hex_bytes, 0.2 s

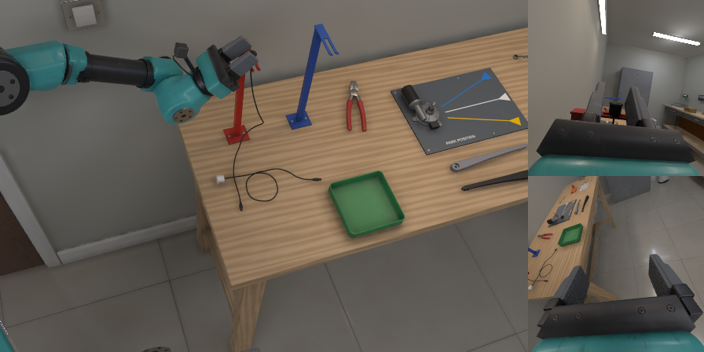R 81 1055 212, 85 37 38, 36 14 -92, 94. L 36 893 843, 76 -59 28, 34 0 -94, 34. Camera 1267, 7 85 52, 100 -8 0

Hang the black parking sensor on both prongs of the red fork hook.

80080B7FC7FE8008010008038048017FE8007FFA20
